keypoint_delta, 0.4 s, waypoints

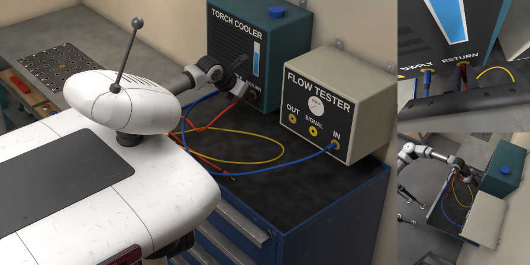R 140 1035 1637, 56 69 46, 64 -1 -77, 14. Base. Camera 2143, -1 58 81, 100 2 0

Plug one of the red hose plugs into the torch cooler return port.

R498499498491499515513498487 B500500500
